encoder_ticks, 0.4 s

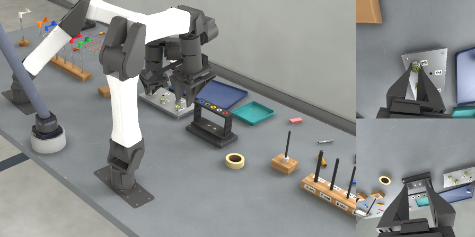R joints 10 -2 97 76 91 10, 308 -254 159, 16 0 -99, 0 100 0, 42. L joints 41 44 65 72 90 -66, 414 43 31, 0 0 -100, 95 -30 0, 19. Camera -579 -1245 885, 57 65 -51, 76 -65 3
2158,2020,3157,2914,3087,2159,42,2517,2545,2784,2863,3071,1295,19

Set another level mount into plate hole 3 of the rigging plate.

2158,2020,3157,2914,3087,2159,42,2526,2462,2930,2804,3084,854,30
